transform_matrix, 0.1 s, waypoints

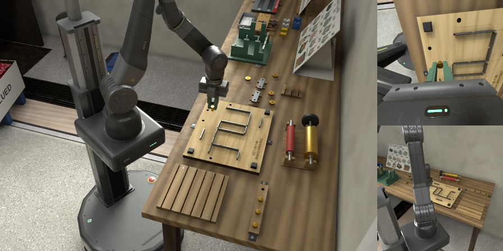R 238 322 60, 0 0 -100, 86 51 0, 14. Base. Camera 1048 -541 1039, -55 49 -68, 67 74 0
matrix: -0.507 0.862 0.003 0.238 0.862 0.507 -0.002 0.322 -0.003 0.002 -1.000 0.060; gripper: 0.014
base: 0.000 0.000 0.000

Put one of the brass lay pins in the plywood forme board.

matrix: -0.506 0.862 -0.002 0.206 0.862 0.506 0.003 0.331 0.004 -0.001 -1.000 0.055; gripper: 0.000
